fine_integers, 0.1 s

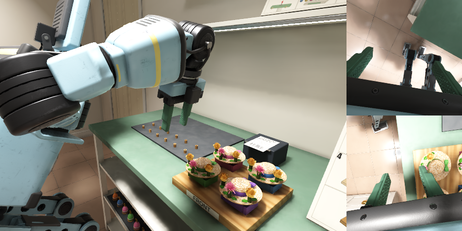R 213 -551 224, 3 25 -97, 99 -16 -1, 53. L 366 215 205, 0 0 -100, 0 -100 0, 110. Base. Camera -188 -855 407, 75 58 -31, 61 -79 0
21309,-55086,22357,-22469,-19181,-2772,5350,36598,21476,20520,31408,-5,7,11000,0,0,0

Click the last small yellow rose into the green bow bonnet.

done
